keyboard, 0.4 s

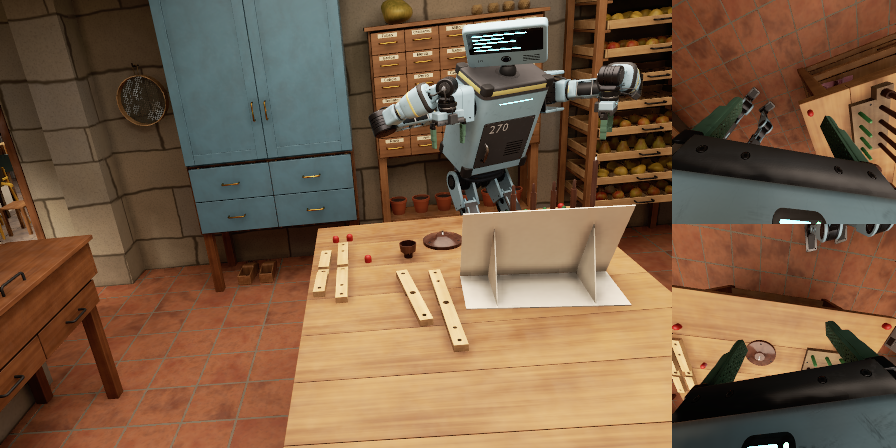R 381 471 1937, 0 100 0, 94 0 33, 110. L 967 492 1920, 0 100 1, -58 0 -82, 110. Base. Camera 1567, -4 36 93, 99 11 0

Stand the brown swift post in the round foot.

B 9 -27 -0.2
